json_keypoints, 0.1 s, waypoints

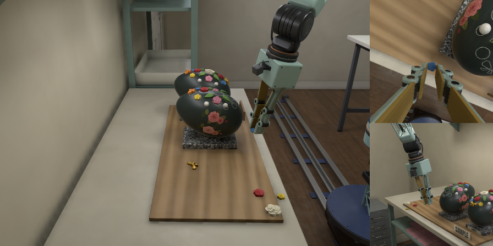R 763 431 976, 18 -11 -98, 32 -93 17, 20. Base. Camera 966 1412 1446, 3 -90 -43, -100 -3 -1
{"arm": {"points": [741.7, 444.8, 1093.4, 756.8, 449.8, 972.8, 769.4, 412.6, 979.5]}, "base": [0.0, 0.0, 0.000]}

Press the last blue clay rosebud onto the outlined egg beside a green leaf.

{"arm": {"points": [721.6, 454.4, 1119.5, 760.9, 434.3, 1006.6, 778.4, 409.4, 1022.3]}, "base": [0.0, 0.6, 0.000]}
